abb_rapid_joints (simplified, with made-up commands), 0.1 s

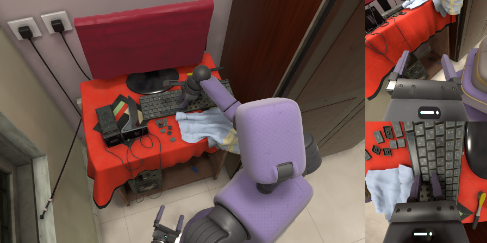R joints 53 12 -6 59 32 -92 120, 496 -158 788, 20 33 -92, 88 -48 2, 23. L joints -24 9 22 90 106 -81 40, 212 142 718, 50 -85 -13, -81 -41 -42, 68. Torso joints 291. Camera 49 264 1786, 34 -33 -88, -67 -74 2
T_ROB_R: MoveAbsJ [52.6,11.5,-5.9,59.0,32.2,-91.8,120.1], v10, fine, tool0;
T_ROB_R: g_MoveTo 22.5;
T_ROB_L: MoveAbsJ [-23.9,8.8,21.9,90.4,106.2,-80.9,40.3], v10, fine, tool0;
T_ROB_L: g_MoveTo 68.0;
Set_torso [291.2];

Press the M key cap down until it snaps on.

T_ROB_R: MoveAbsJ [49.9,12.0,-5.2,63.6,32.2,-89.2,119.3], v200, fine, tool0;
